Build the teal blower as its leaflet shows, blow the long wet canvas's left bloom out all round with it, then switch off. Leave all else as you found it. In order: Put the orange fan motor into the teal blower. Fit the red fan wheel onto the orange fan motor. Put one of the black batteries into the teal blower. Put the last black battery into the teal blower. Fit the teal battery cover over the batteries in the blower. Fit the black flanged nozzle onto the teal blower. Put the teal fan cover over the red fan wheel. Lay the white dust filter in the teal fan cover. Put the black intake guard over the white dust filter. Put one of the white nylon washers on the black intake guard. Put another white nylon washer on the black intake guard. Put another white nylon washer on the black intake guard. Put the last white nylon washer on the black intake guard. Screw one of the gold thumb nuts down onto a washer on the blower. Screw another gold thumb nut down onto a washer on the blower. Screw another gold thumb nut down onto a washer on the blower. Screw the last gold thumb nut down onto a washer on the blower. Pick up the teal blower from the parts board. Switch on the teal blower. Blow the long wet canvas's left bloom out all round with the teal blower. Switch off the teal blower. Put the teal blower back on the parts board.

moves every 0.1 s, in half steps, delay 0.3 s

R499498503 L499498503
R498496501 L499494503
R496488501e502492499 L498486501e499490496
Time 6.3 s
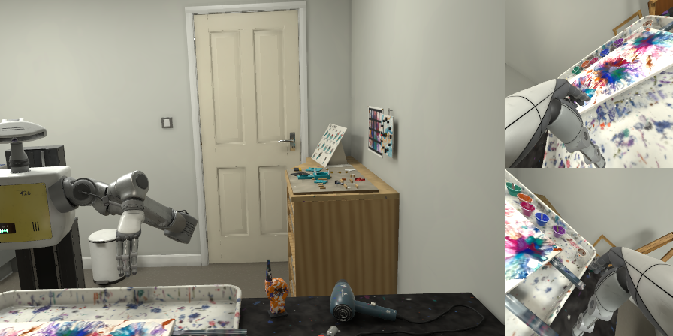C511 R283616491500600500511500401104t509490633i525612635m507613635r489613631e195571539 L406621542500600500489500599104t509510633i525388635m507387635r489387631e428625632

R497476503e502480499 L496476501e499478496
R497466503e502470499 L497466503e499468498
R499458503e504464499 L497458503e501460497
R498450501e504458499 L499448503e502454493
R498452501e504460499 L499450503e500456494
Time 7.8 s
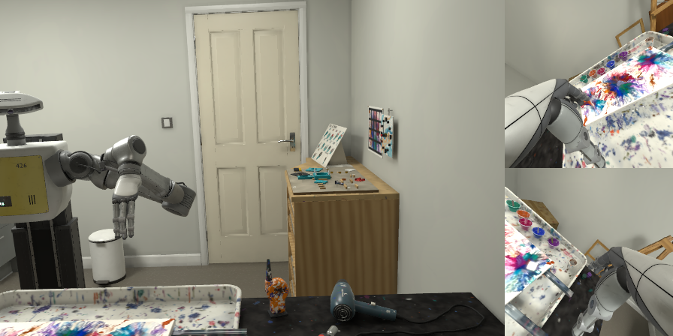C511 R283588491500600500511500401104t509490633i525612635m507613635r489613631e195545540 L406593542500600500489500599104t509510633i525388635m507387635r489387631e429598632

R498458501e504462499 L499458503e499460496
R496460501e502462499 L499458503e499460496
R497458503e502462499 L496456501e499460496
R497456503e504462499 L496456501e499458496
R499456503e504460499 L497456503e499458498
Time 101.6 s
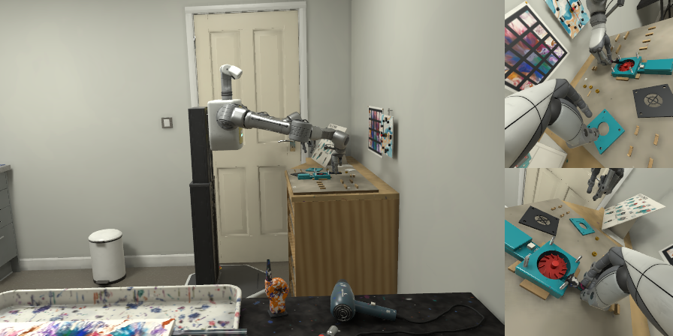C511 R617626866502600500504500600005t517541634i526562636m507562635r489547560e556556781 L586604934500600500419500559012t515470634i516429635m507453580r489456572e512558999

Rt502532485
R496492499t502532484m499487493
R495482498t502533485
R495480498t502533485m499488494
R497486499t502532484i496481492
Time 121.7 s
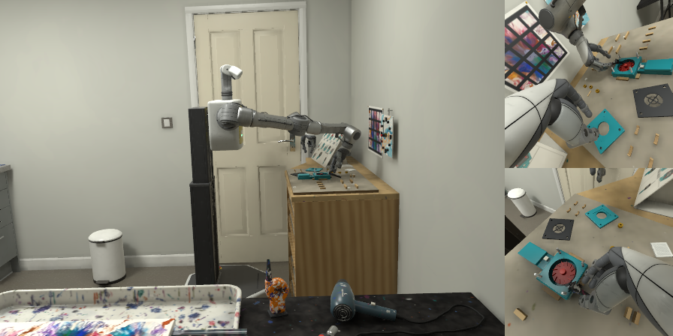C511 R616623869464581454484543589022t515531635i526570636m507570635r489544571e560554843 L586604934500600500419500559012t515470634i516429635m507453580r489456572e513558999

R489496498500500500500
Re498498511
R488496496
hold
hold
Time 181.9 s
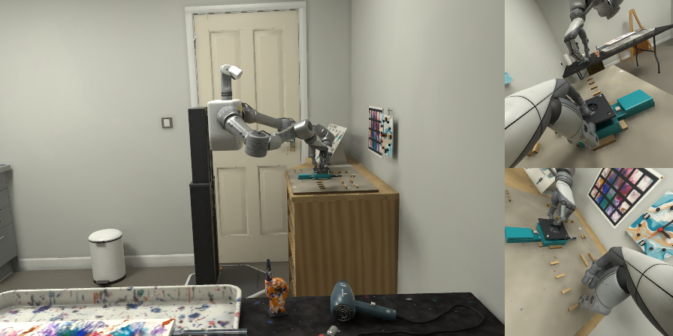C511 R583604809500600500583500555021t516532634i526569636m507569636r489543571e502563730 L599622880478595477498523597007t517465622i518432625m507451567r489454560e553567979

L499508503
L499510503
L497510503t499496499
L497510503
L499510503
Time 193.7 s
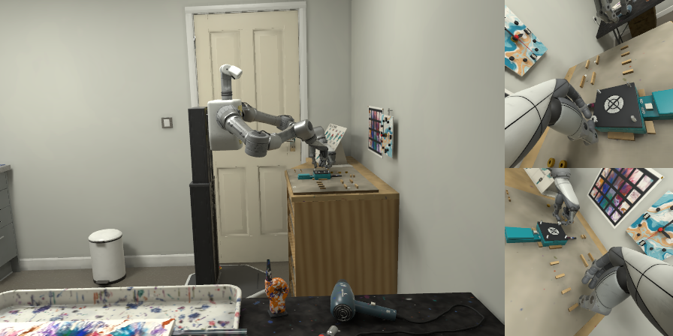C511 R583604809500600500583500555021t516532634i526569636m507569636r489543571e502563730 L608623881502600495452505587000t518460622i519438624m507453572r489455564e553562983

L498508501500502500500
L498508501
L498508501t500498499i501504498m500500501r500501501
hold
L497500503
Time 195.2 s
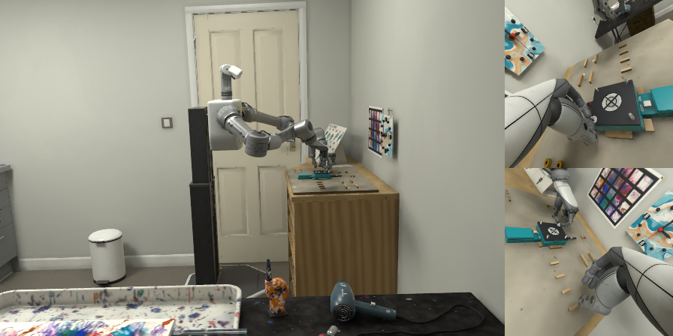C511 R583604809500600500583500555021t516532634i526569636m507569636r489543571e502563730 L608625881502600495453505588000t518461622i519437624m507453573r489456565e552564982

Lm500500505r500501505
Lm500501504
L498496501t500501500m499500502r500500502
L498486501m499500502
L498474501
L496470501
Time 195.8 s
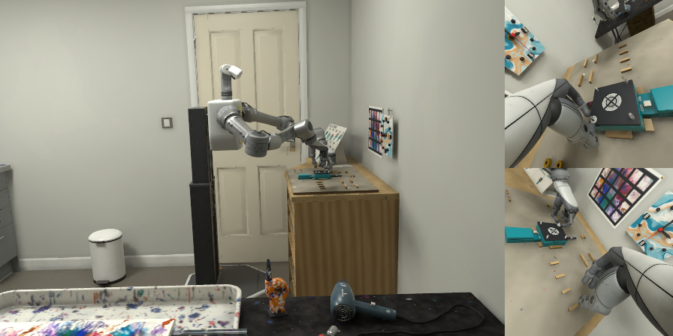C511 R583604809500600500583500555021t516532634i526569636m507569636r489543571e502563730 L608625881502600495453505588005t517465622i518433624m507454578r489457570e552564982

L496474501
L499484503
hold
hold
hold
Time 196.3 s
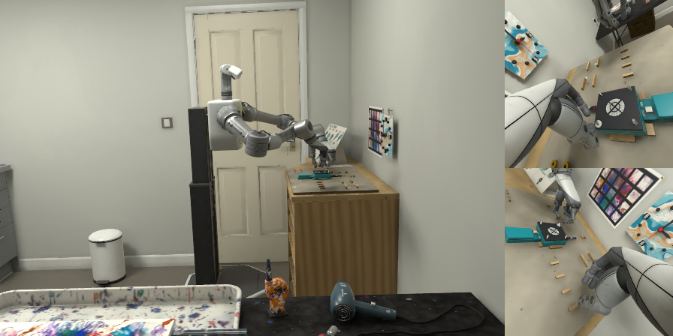C511 R583604809500600500583500555021t516532634i526569636m507569636r489543571e502563730 L607619881502600495453506588006t517465622i518433624m506454580r489457571e553561983

Rt500499500i500502500m500500499
Rt498490502i499513503m499492494
Rt496475502i497528502m498480475
Rt494465500i494536499m499481459
Rt495468497i494530496m500489457
Rm501497472
Ri496506498m501500487
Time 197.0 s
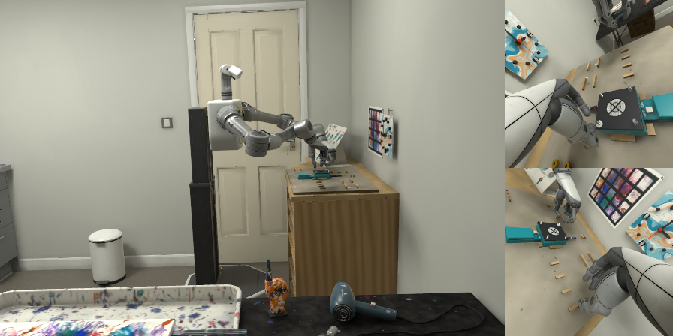C511 R583604809500600500583500555033t514522636i525583638m506559627r489543571e502563730 L608619881502600495453505588006t517465622i518433624m506454580r489457571e553560983

Rm501499494
hold
R499498503t500503500i499495501 L498496501
R510502505500504500500t501506500i500491501 L496482501
R527508510500508500500t502509501i500489501 L495466504
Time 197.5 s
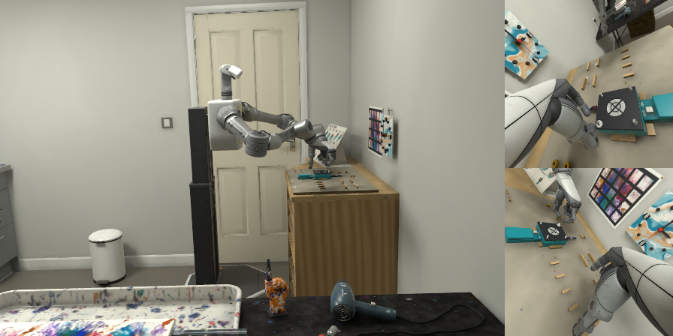C511 R583604809500600500583500555073t509491633i517612634m506547582r489543571e502563730 L608619881502600495453505588006t517465622i518433624m506454580r489457571e553560983

R547514514502512499500t502510500i500490500 L489464525500494500500
R563518519501516497500t502511500i500490498 L479468551501488502500
R576522525499520496500t502511497i500489495 L470476578503482501500e462478562
R586524530499522496500t502510494i500489492 L460480594503478501500e449476572
R593526530501524496500t503510491i500490490 L456482601503476503500
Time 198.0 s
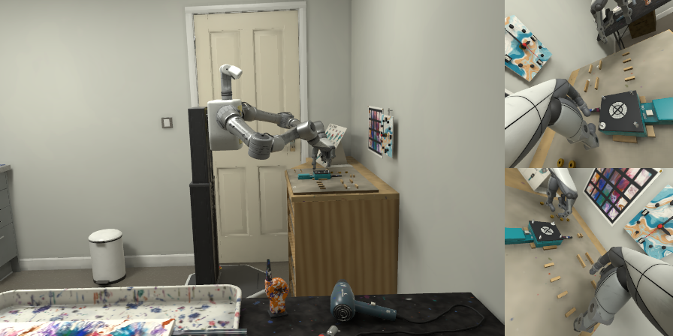C511 R589606810500600501586500551058t510499634i517600635m507547580r489543571e507567733 L607614883502600495451505587006t517465622i518433624m506453580r489457571e552557986

R594528527501524496500t502510491i500491493 L457482603503476503500
R593530525500524494500t502510494i500491496 L458482601503476501500
R591530526500524494500t502509497i501490499 L458484599503476503500
R580526524501522496500i501489500 L461484591501478504500
R565526518501518496500t501504500i501495500 L466486579501482504500
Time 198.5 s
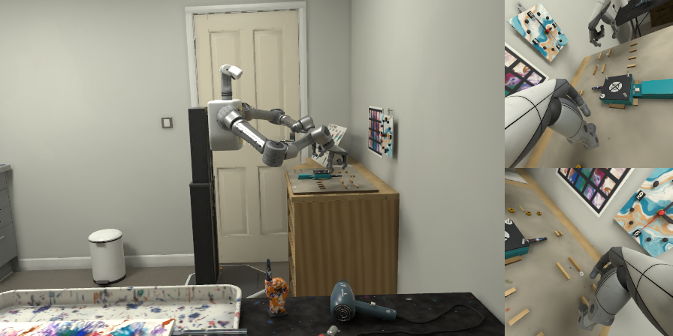C511 R616614818502600501595498530029t514518624i517581624m507547580r489543571e526580753 L596608910502600498432503574006t517465622i518433624m506453580r489457571e532550999

R541528509499512496500t500503500i500496500 L473488562503486501500
R516530503499506496500t501504500i500498500 L481492542503490501500
R502520499t501504500 L489494523503494501500
Rt501504500
Rt500501500i500498500 L497498499
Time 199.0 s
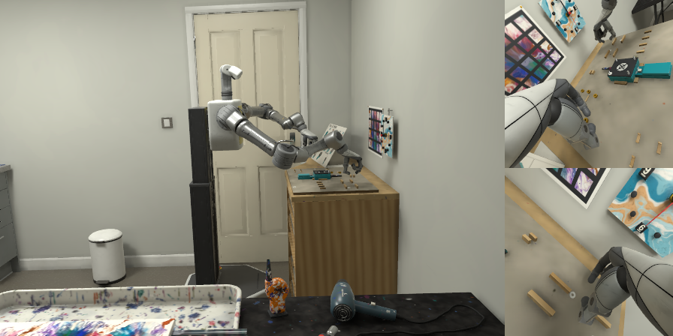C511 R633622823503600501599496515016t516526622i518571624m507547580r489543571e535584765 L588604931501600499421501562006t517465622i518433624m506453580r489457571e518542999

Rt500506498i501492497m500500498r500500498
Rt500502500i500499500m500501500r500501500
Ri500502500r500500501
Rr500500501 L497498497
R499498496 L496498495
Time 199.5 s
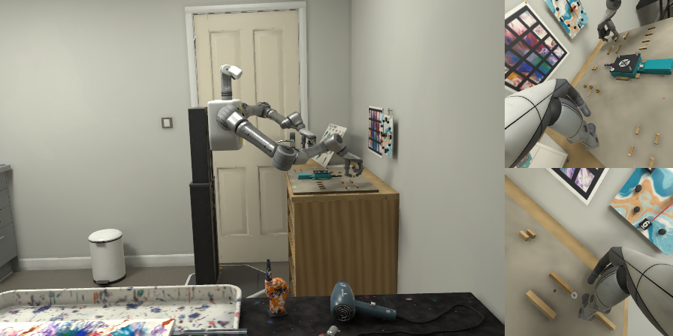C511 R634625823505600501599495515007t517533621i519565622m507547579r489543570e534586766 L586604934500600500420500559006t517465622i518433624m506453580r489457571e515540999

hold
hold
hold
R495512504
R492528509
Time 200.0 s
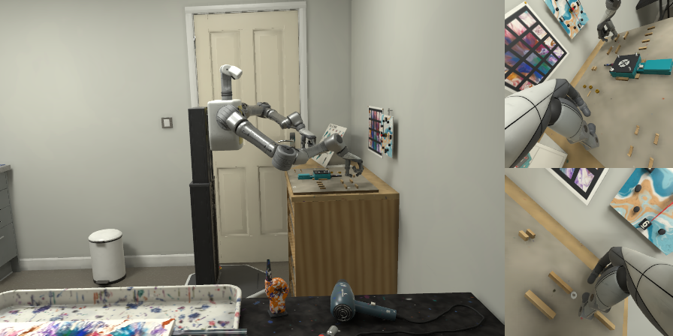C511 R634625823505600501599495515010t517532622i518569623m507548580r489543571e534586766 L586604934500600500420500559006t517465622i518433624m506453580r489457571e515540999

R494532508
R495526504
R496522501
R498518501e502502506
R498516501
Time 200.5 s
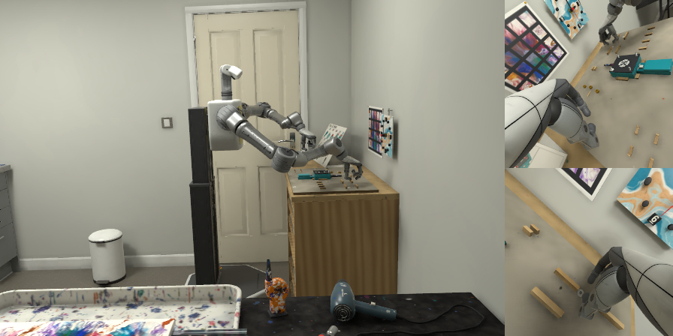C511 R633630824505600501599495515010t517532622i518569623m507548580r489543571e533588768 L586604934500600500420500559006t517465622i518433624m506453580r489457571e515540999

R499512498
R497508499
hold
R497500499
hold
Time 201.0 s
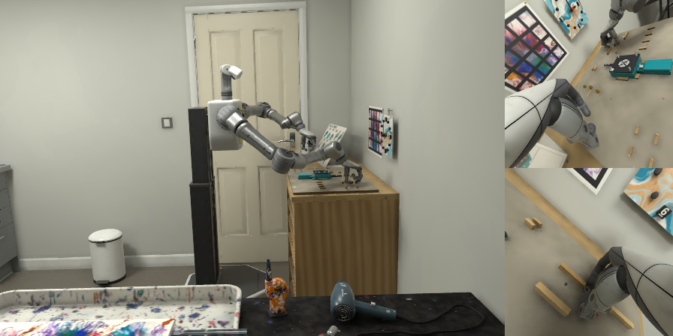C511 R633635825505600501599495515010t517532622i518569623m507548580r489543571e533590769 L586604934500600500420500559006t517465622i518433624m506453580r489457571e515540999

hold
hold
R497502499t500500501
hold
R497504499
Rt500499501
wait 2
Rt500502501i500497501
Rt500504501i500496501
Ri500495500
R497502499t501505500i501495500
Rt501505500i501495500
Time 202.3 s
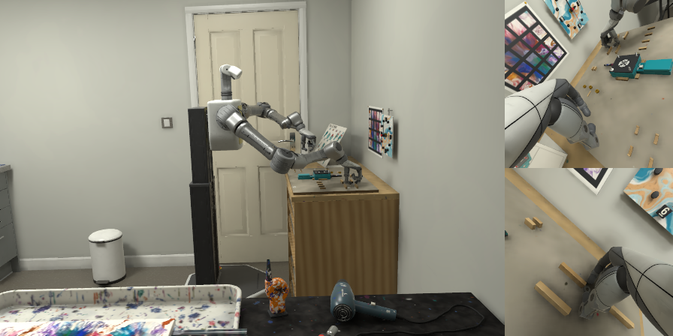C511 R633635825505600501599495515008t517534622i518568624m507548580r489543571e533590769 L586604934500600500420500559006t517465622i518433624m506453580r489457571e516540999

Rt501505500i501495500
R497504499t501505500i500495500
R497504499t500502499i500498499
R497502499t501505498i501495497m500500498r500500497
Rm500500496
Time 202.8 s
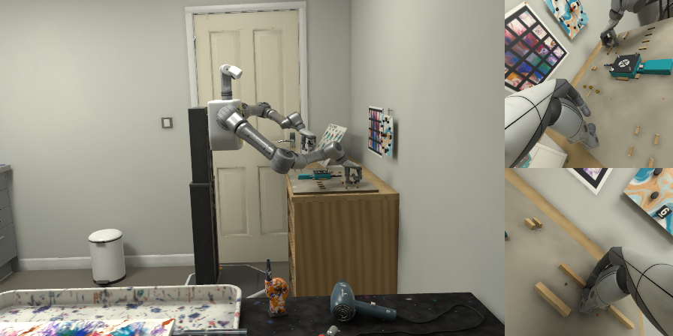C511 R633635825505600501599495515000t518539623i519562624m507547580r489543571e533590769 L586604934500600500420500560006t517465622i518433624m506453580r489457571e515540999

Rt501506498i501494498r500500497
Rm500500497r500500497
Rm500500497r500500497
hold
Rm500500497r500500497
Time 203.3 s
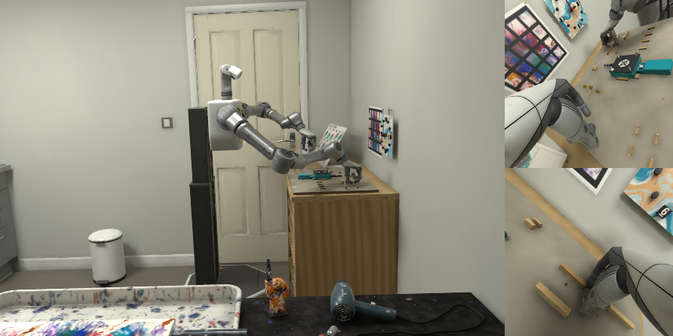C511 R633635825505600501599495515000t518539622i519562624m507548576r489544568e533590769 L586604934500600500420500560006t517465622i518433624m506453580r489457571e515540999

R497490499m500500497
R497470499
R496446499t501505498i501495497m500500498r500501498
R494432502t500504499i500496498r500502499
R487434513500496500500m500500501r500501501
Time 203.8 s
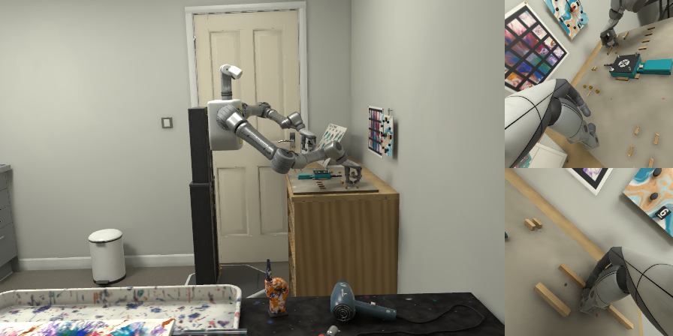C511 R633632825505600501599495515000t518540623i519562625m507548571r489544564e533589768 L586604934500600500420500559006t517465622i518433624m506453580r489457571e515540999

R477448527500490500500m500500502
R460466551500484500500
R442484577500478500500
R430496593501476502500e505510515
R427498597501474502500
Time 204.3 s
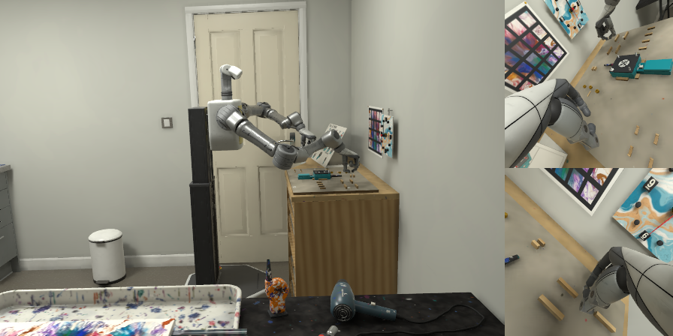C511 R630619829506600501598494519000t518540623i519562624m507548572r489545564e535584766 L586604934500600500420500559006t517465622i518433624m506453580r489457571e515540999

R429498594500474500500t500504498m500500501r500500501
R434500586500476500500t500505498i501495498
R450506564501482502500t500505498m500500499r500500499
R472518535501488502500t500506498i501494497
R487520513t500505498m500500498r500501498
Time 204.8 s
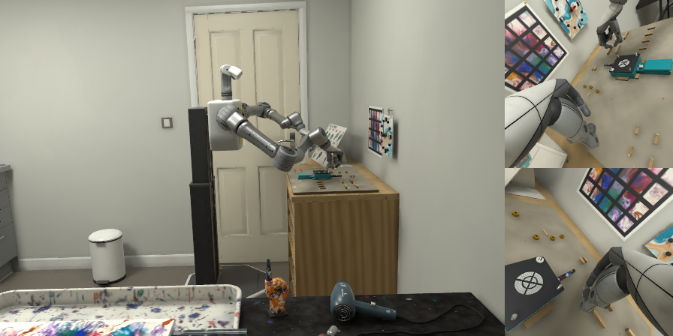C511 R611618854505600502591494541000t518540623i519562624m507548573r489545565e536587770 L586604934500600500420500560006t517465622i518433624m506453580r489457571e515540999

R494510502t500503499i501496498
R497502499m500500501r500500501
hold
Rt500504499m500500502r500499502
R497500497
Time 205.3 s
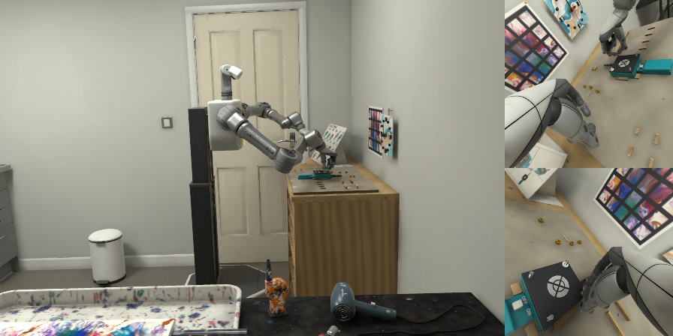C511 R606621862505600502588495548000t518540623i519562624m507548571r489546563e536591774 L586604934500600500420500560006t517465622i518433624m506453580r489457571e516540999

R496502495502500499500
R496504495
R497506497
hold
R497502499
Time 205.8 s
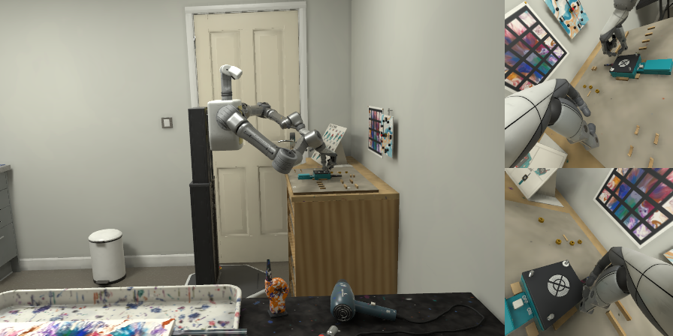C511 R606622861505600503588495548000t518540623i519562624m507548573r489545565e535591774 L586604934500600500420500559006t517465622i518433624m506453580r489457571e515540999

hold
hold
hold
R499502498
R499506498
R497508499
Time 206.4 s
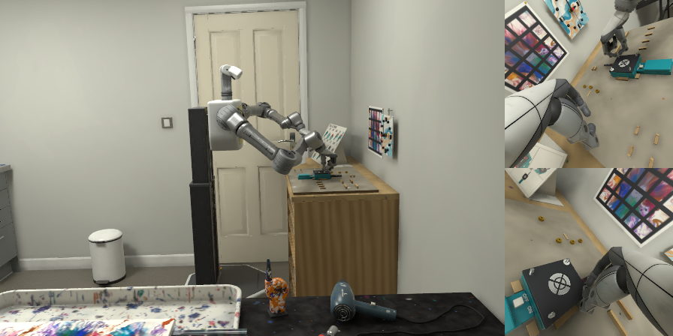C511 R606623861505600503588495548000t518540623i519562624m507548573r489545565e535592774 L586604934500600500420500560006t517465622i518433624m506453580r489457571e515540999

R497508499
hold
hold
hold
Rt500502499i500498499
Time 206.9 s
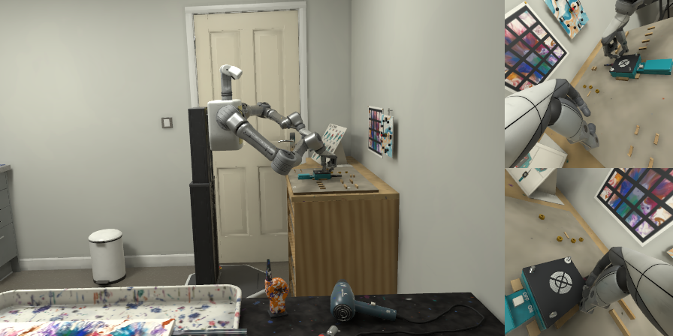C511 R606625861505600503588495548000t518540623i519562624m507548573r489545565e534593774 L586604934500600500420500559006t517465622i518433624m506453580r489457571e515540999

Rt500500499i500499500
Rt500499500i500501500
Rt500499500
Rt500498501i500502500
Rt499495500i499504500m500500503r500499503
Rm499499505r500499504
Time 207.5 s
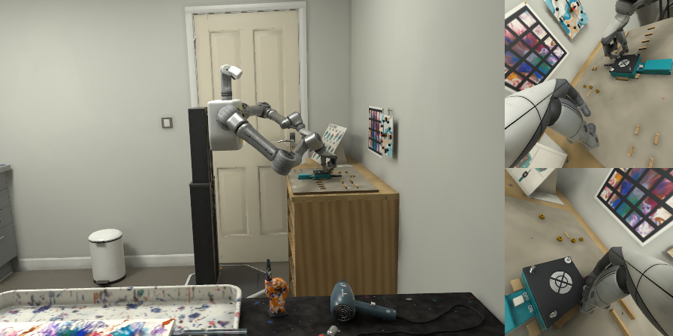C511 R606625861505600503588495548000t518539623i519563624m507548573r489545565e534593774 L586604934500600500420500559006t517465622i518433624m506453580r489457571e515540999

Rm499500506r500499505
Rm500500502
Rm500500502r500500502
R497492499m500500502
R497480499
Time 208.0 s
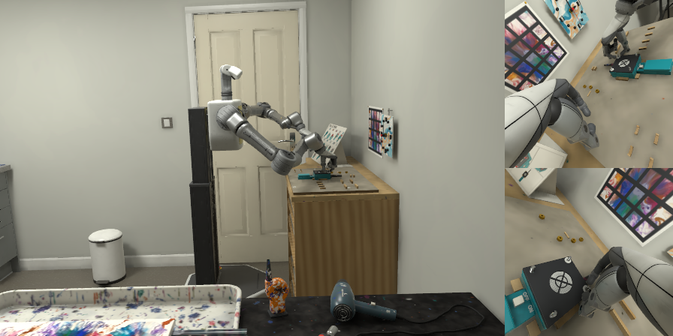C511 R606625861505600503588495548007t517534623i518567624m507547578r489543570e534593774 L586604934500600500420500559006t517465622i518433624m506453580r489457571e515540999

R497472499
R497470499
R499478496
R499490496
hold
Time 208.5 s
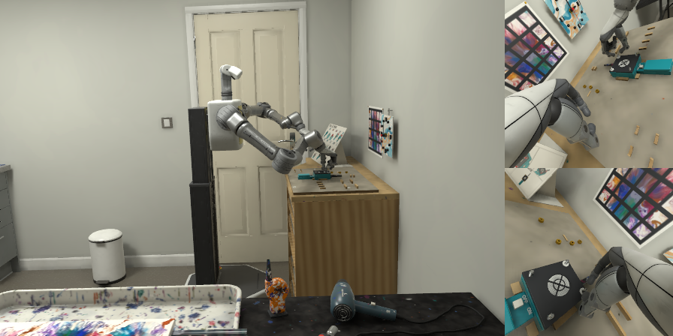C511 R606621861505600503588494548007t517534623i518567624m507547580r489543571e535591774 L586604934500600500420500560006t517465622i518433624m506453580r489457571e515540999

R497498499
hold
R495490498500498500500t500499499i500502499
R491476492500494500500
R473474477500482500500t500499500
R445484457500464500500e474466429
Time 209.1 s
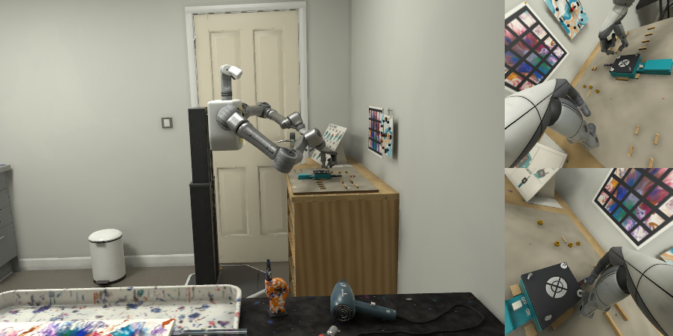C511 R606619861505600503588495548007t517534623i518567624m507547580r489543571e536590773 L586604934500600500420500560006t517465622i518433624m506453580r489457571e515540999

R422494440500450500500
R410500427501440502500
R404500423499436503500
R405498425501436502500
R405498427501436504500
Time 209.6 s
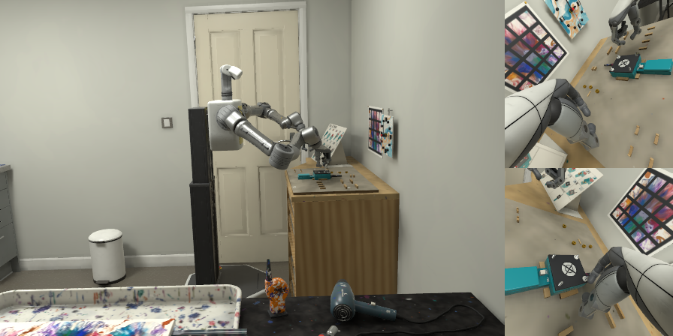C511 R593615851504600503569495572009t517533622i518569623m507547580r489544571e530583759 L586604934500600500420500560006t517465622i518433624m506453580r489457571e515540999

R405498425501434504500
R408500428501436502500
R412500433501440502500
R429508446501452504500
R455524467501470504500
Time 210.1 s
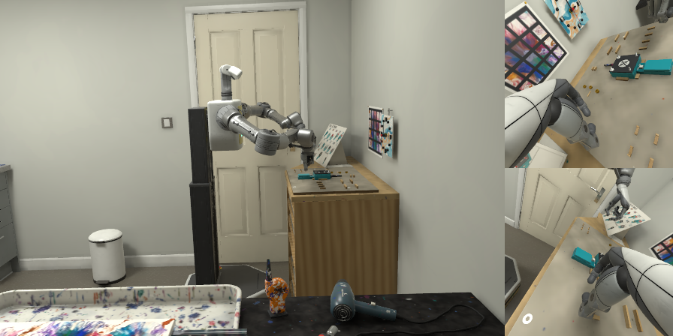C511 R568615831502600505515495599009t517533622i518569623m507547580r489543571e514562735 L586604934500600500420500559006t517465622i518433624m506453580r489457571e515540999

R477538482499486503500
R492544494499494503500
R496534499
R497514499
hold
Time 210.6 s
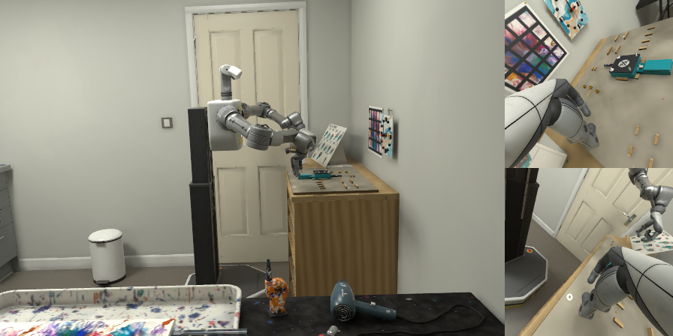C511 R554623821499600506485494599009t517533622i518569623m507547580r489544571e505557730 L586604934500600500420500559006t517465622i518433624m506453580r489457571e516540999

hold
hold
R498500501
R498502501
R494514500
R489528499
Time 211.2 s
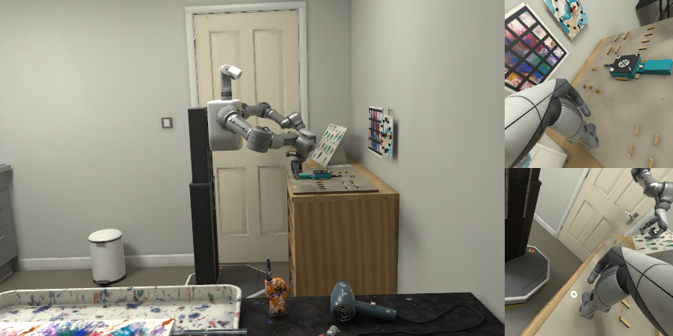C511 R554624821499600505485495599009t517533622i518569623m507547580r489543571e505558730 L586604934500600500420500559006t517465622i518433624m506453580r489457571e516540999

R489532499
R493526498
R496522499
R496518501
R496516501
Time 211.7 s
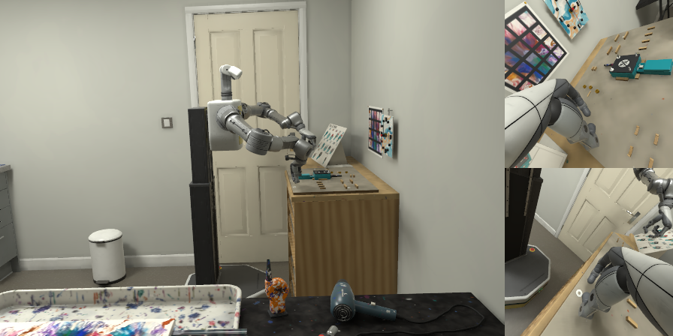C511 R553630821499600505485494599009t517533622i518569623m507547580r489544571e504562730 L586604933500600500420500560006t517465622i518433624m506453580r489457571e516540999

R498514501
R498508501
hold
hold
Rt500503500i500497500
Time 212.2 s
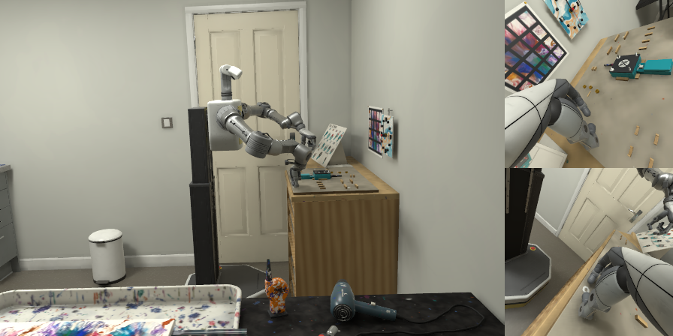C511 R553635821499600505485495599009t517533622i518569623m507547580r489544571e504564731 L586604934500600500420500559006t517465622i518433624m506453580r489457571e516540999

Rt500504500i500496500
Ri500496500
Rt500504500i500495500
Rt501504500
Ri501496500
Rt501504500i501496500
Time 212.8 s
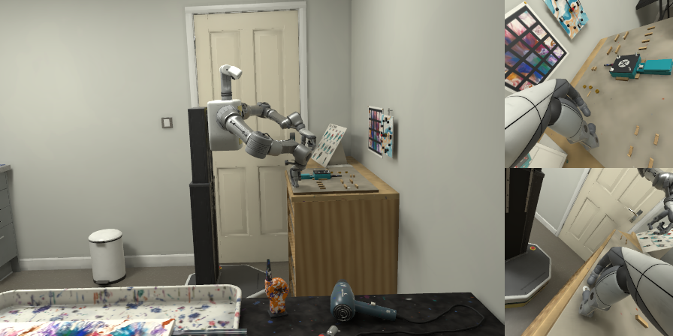C511 R553635821499600505485495599004t517536622i518566623m507547580r489544571e504564731 L586604934500600500420500559006t517465622i518433624m506453580r489457571e516540999

Rt501504500i501496500
Rt499500500i500499500
Rt500503499i500497498m500500498r500500499
Rt500504498i500496497m500500496r500500497
Rt500505498i500495498
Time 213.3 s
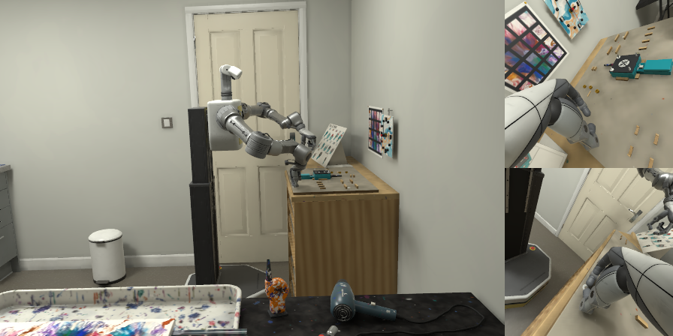C511 R553635821499600505485494599000t518540622i519563624m507547580r489543571e504564731 L586604934500600500420500559006t517465622i518433624m506453580r489457571e516540999

Rm500500497r500500497
Rm500500497r500500497
Rm500500497r500500497
hold
Ri501495498m500500497r500501497
